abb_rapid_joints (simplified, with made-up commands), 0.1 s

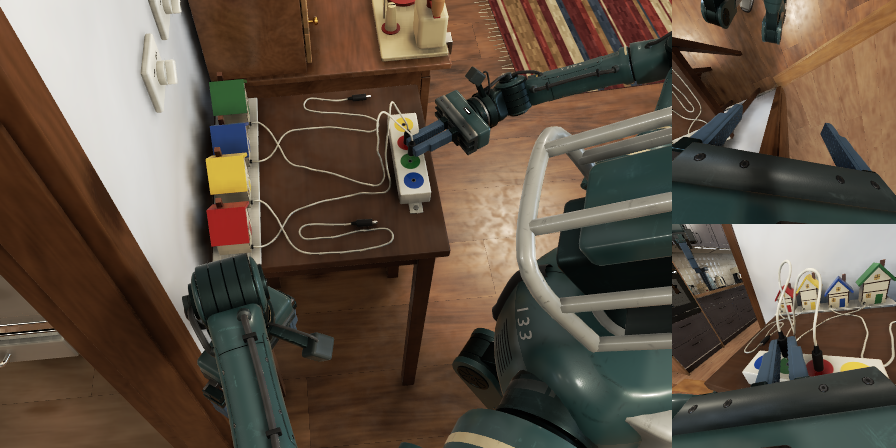R joints 69 90 -99 110 16 41 -128, 425 -273 830, 51 86 -9, 86 -51 0, 12. L joints -18 134 40 110 134 -88 42, 369 253 1006, 0 0 -100, 0 100 0, 110. Torso joints 227. Base. Camera 117 426 1769, 31 -44 -84, -85 -52 -4
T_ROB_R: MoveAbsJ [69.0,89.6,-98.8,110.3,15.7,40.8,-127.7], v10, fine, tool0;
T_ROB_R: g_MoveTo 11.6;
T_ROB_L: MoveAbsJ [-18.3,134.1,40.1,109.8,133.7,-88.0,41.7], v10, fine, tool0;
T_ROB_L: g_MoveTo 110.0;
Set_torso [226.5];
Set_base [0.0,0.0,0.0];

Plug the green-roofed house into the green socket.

T_ROB_R: MoveAbsJ [68.9,89.4,-98.8,110.2,15.9,40.9,-128.0], v10, fine, tool0;
T_ROB_R: g_MoveTo 0.0;
Set_base [0.1,0.0,0.0];
